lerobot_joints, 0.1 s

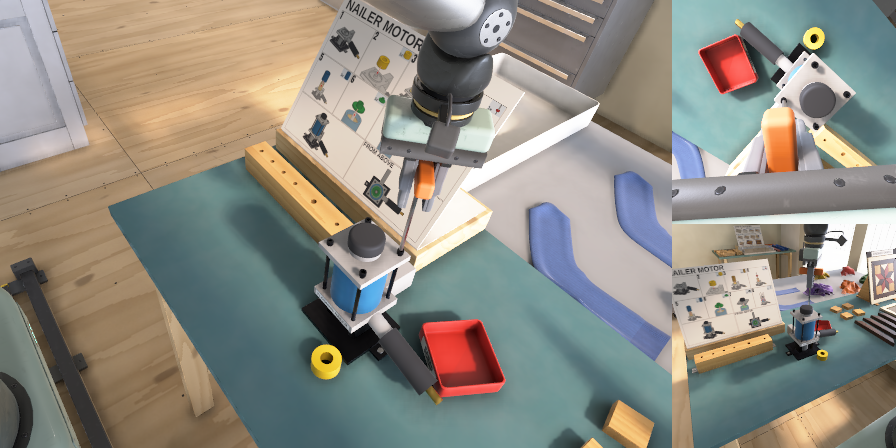R joints 3 26 -8 91 5 63 122, 571 -88 1096, 0 1 -100, -70 71 0, 19. Torso joints 575. Camera 200 -342 1474, 49 51 -71, 78 -62 9
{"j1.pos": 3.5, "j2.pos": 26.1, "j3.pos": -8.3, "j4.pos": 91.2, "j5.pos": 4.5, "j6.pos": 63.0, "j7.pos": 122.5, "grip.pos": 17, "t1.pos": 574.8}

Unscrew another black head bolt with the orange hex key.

{"j1.pos": 2.3, "j2.pos": 26.6, "j3.pos": -9.6, "j4.pos": 91.5, "j5.pos": 4.8, "j6.pos": 62.6, "j7.pos": 128.3, "grip.pos": 0, "t1.pos": 574.8}
